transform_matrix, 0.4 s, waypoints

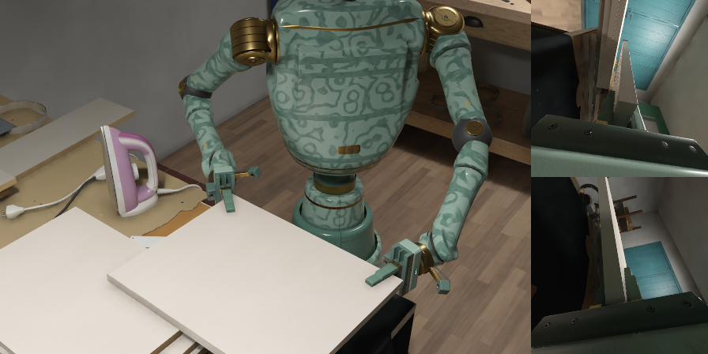R 362 -332 137, 100 6 0, 0 1 100, 18. L 649 -62 132, 51 -86 1, 0 1 100, 18. Camera 1723 -404 1146, -83 10 -56, 12 99 -1
right matrix: -0.060 0.004 0.998 0.362 0.998 0.013 0.060 -0.332 -0.012 1.000 -0.004 0.137; gripper: 0.018
left matrix: 0.858 0.001 0.513 0.649 0.513 0.010 -0.858 -0.062 -0.006 1.000 0.008 0.132; gripper: 0.018

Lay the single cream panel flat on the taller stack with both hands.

right matrix: -0.059 -0.003 0.998 0.362 0.998 0.007 0.059 -0.332 -0.007 1.000 0.003 0.136; gripper: 0.058
left matrix: 0.858 -0.015 0.513 0.649 0.513 -0.011 -0.858 -0.061 0.018 1.000 -0.002 0.133; gripper: 0.000
